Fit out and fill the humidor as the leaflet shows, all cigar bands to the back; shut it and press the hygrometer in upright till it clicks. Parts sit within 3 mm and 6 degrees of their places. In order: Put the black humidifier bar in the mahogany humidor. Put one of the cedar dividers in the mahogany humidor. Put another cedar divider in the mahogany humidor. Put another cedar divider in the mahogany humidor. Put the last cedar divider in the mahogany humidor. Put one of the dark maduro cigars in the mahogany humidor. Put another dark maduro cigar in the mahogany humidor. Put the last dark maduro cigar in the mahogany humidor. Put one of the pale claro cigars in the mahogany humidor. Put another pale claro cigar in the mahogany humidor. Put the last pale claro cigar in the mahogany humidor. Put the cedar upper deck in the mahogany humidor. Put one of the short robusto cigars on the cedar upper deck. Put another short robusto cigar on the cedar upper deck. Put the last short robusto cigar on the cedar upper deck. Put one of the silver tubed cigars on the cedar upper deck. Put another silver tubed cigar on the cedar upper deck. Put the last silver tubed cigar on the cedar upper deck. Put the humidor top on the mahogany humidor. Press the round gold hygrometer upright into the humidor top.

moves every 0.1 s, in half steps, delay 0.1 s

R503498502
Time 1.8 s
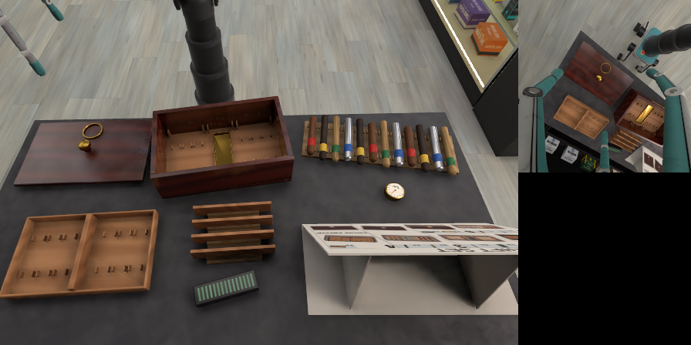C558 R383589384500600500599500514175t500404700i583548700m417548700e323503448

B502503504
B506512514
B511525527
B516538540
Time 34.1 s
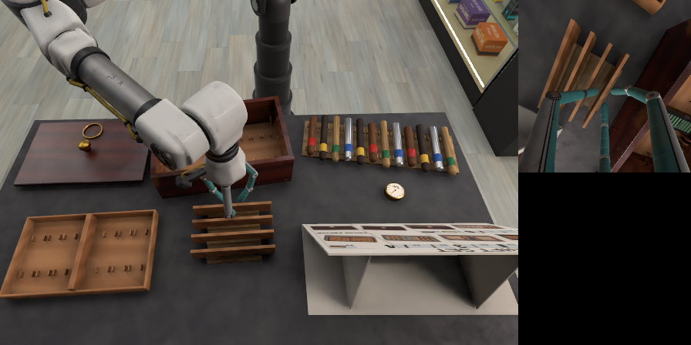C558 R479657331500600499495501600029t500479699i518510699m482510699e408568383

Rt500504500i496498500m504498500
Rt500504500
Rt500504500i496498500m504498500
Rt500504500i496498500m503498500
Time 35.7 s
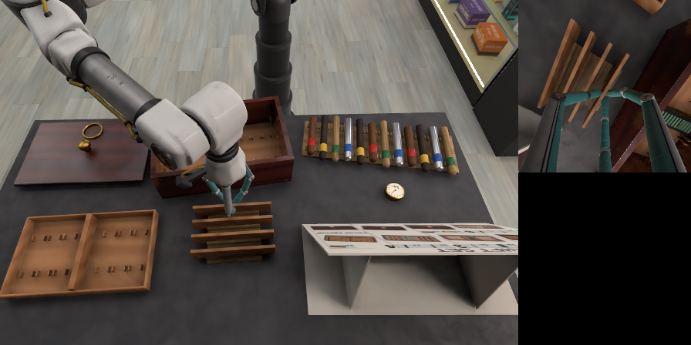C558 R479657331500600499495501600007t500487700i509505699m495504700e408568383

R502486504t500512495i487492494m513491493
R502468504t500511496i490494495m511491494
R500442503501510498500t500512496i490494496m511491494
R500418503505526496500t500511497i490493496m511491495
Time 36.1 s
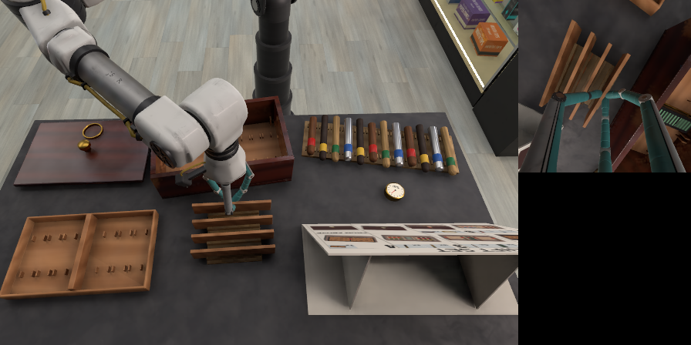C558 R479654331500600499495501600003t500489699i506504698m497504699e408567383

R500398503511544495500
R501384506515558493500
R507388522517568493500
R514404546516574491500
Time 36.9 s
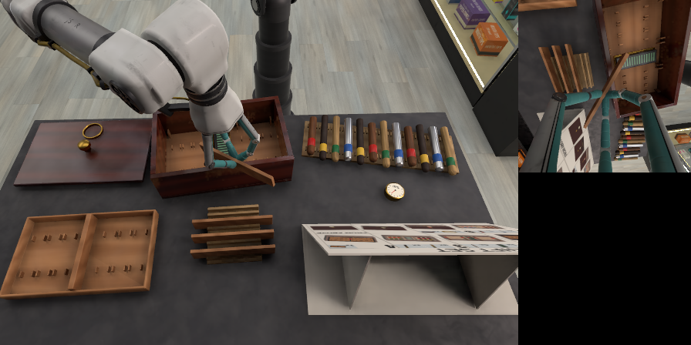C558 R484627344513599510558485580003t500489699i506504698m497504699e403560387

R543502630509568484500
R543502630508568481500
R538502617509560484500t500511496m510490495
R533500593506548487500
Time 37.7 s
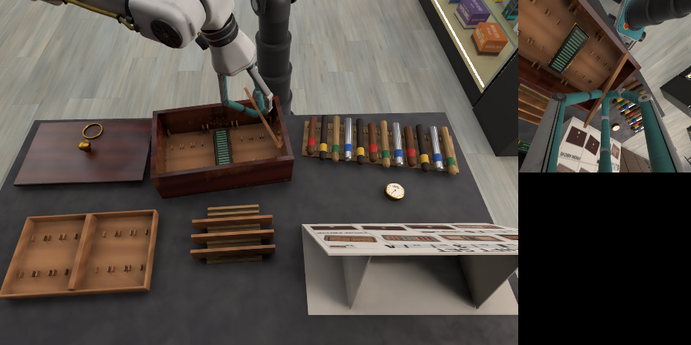C558 R496628375530595503589471534003t500489699i506504698m497504699e391551400

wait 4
R502498501
hold
hold
hold
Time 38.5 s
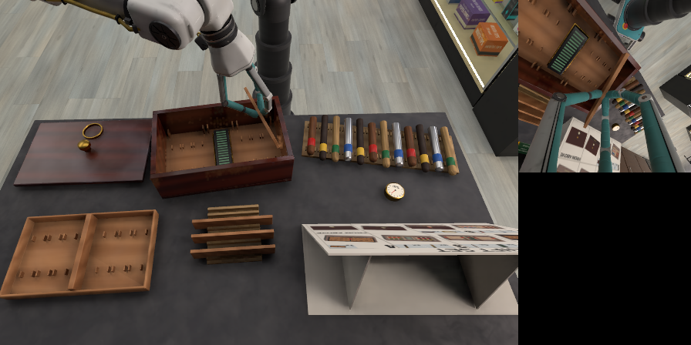C558 R496628375530595504589470534003t500489699i506504698m497504699e390551400

R503508502498500499500m509489495
R505522503498502496500
R507544505500502493500
R511560505502506490500
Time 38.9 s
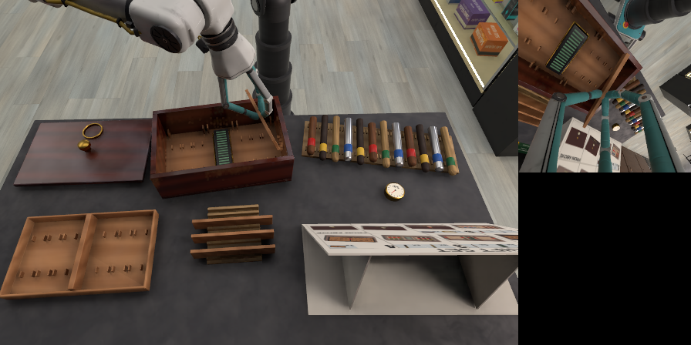C558 R496631374531595503589469533002t500489699i506504698m497503699e390551400

R518566505507516490500
R528560505511528491500
R533552508512532494500
R533546508511530495500
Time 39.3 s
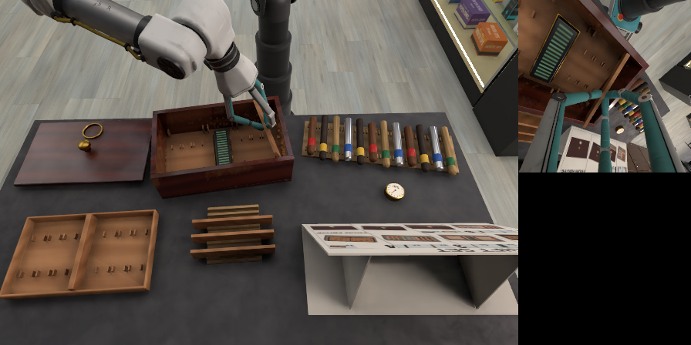C558 R500642375537593504590463520002t500488699i506504698m497503699e391554399

R531540507507520497500
R525534506
R518528505
R511524505
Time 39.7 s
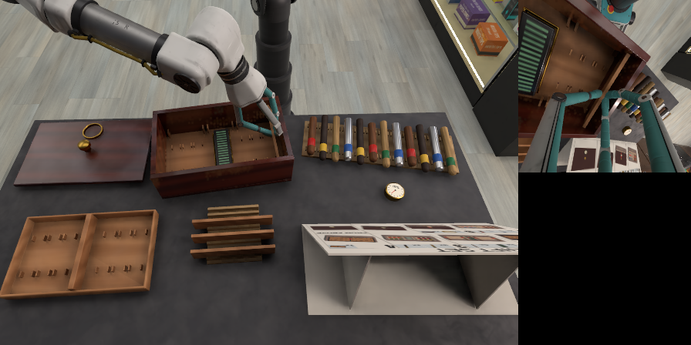C558 R505648375539592504591461511002t500488699i506504698m497503699e394558396

R507518505
R505512503
hold
Ri490496496
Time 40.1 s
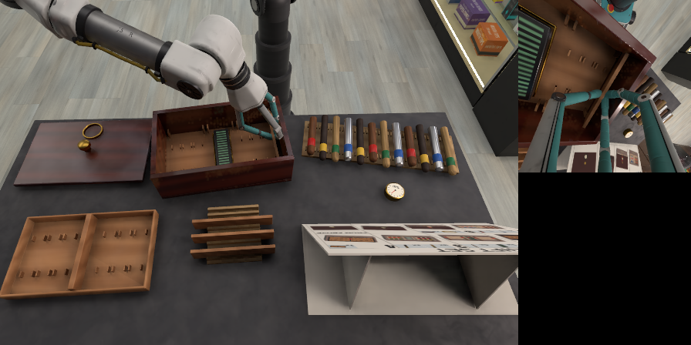C558 R505651376539592504591461511002t500488699i506502698m497502699e395560395

hold
hold
R508502503
R508500503
R509500504
hold
R509502504
R509504504m508491496
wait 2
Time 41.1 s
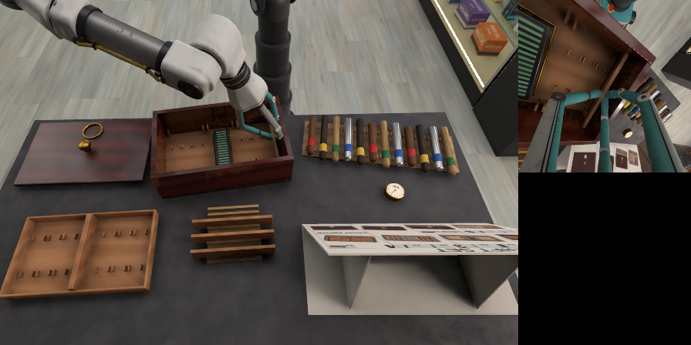C558 R505651376539592504591461511002t500487699i505502698m497502699e395560395

Rt500507498i495498498m504496498
Rt500500501i501500500m501500500
Rt500499500i501501500m499500500
Rt500499499i502502500m499501500
Rt500499499i503503501m498502500
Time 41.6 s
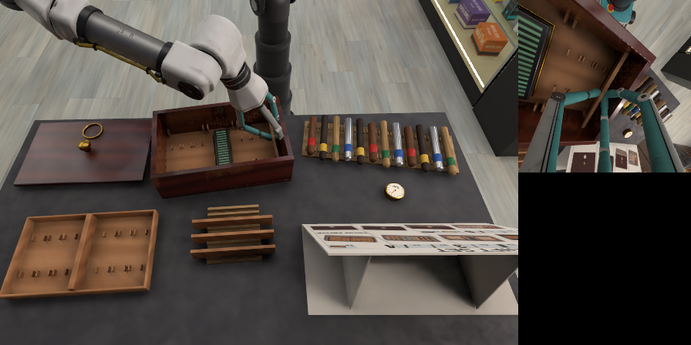C558 R505651376539592504591460511005t500484700i506500697m495502699e395560395

Rt500499499i504504501m497503500
Rt500496500i509508502m490507500
Rt500496500i511510503m488509501
Rt500498500i513512503m487510501
Rt500501500i514513504m489510502
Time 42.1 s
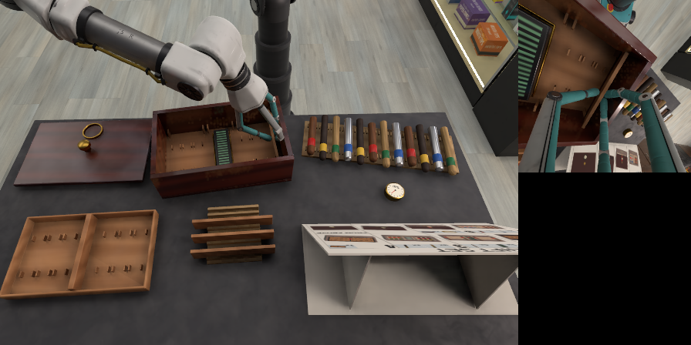C558 R505651375540592504591460511012t500480699i507501697m490504698e395560395

Rt500503500i515513504m491509501
Ri515513504m493509501
Ri515514504m495509502
Ri513513504
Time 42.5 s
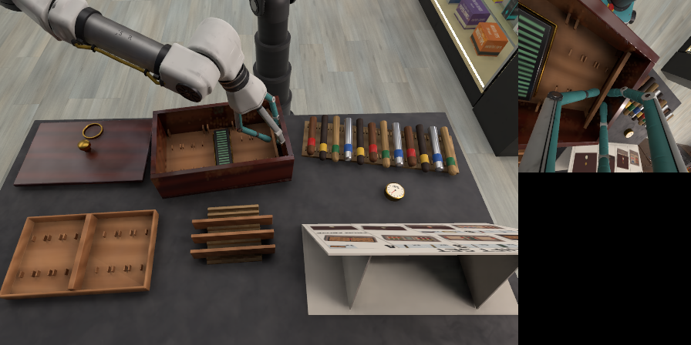C558 R505652375540592504591460511022t500482699i513505698m481508698e395560395

Ri511513503m499507502
Rm500505502
Ri507511502m501504502
Ri506511502m502504501
R510496507i505511502m503504501
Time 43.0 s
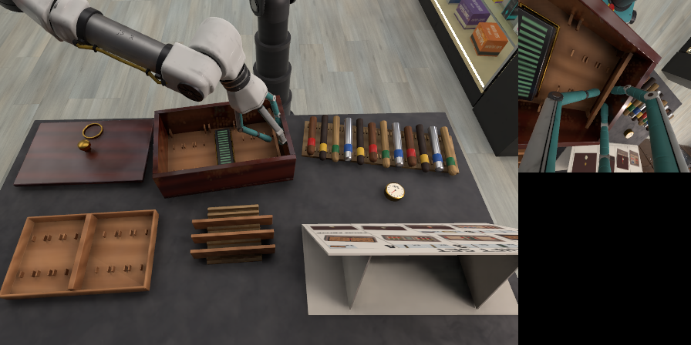C558 R505652375539592504591461511027t500483699i519509700m481511701e395560395

R510492507i504511502m503503500
R507484507500498500500m504503500
R505472506i503511501
R499462504500496500500i502511501m504503500
R484464501i501510501m503502500
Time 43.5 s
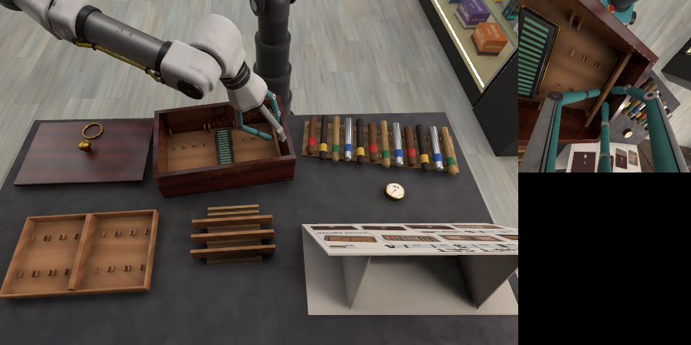C558 R505650375539592504591461512026t500483699i519509701m485511700e395560395

R470472498i500509500
R456490496i499506500m500498499
R452508496i497497499m498497499
R464532499i496492499m498497499
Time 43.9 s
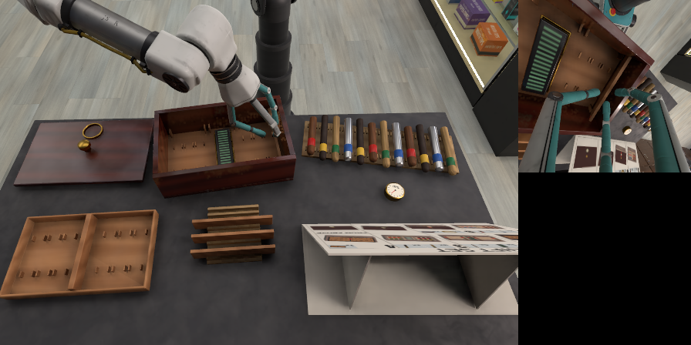C558 R499647375539592505591461513027t500483699i518518701m486511700e391554400

R483548500i497491499
R505546503
R519534504
R524518507
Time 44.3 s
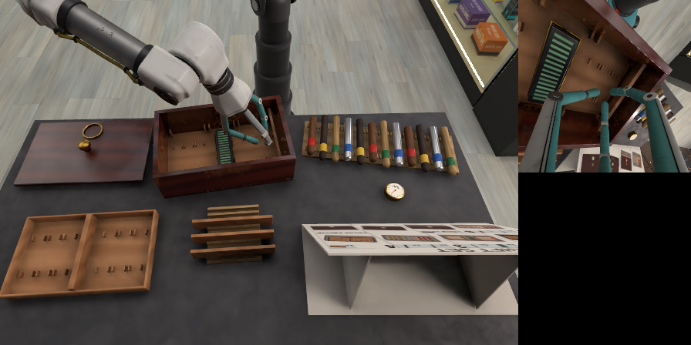C558 R497653374539592505591461513023t500483699i516509700m485509699e391554400

R524508507
R523502506
R523500506
R518500505
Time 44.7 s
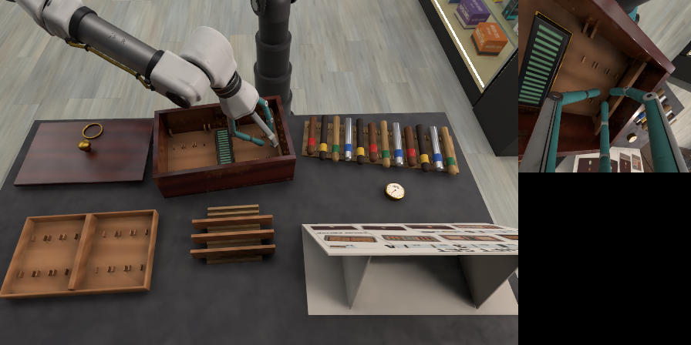C558 R501655375539592505591461513023t500483699i516509700m485509699e393558397

R514500505
hold
hold
hold
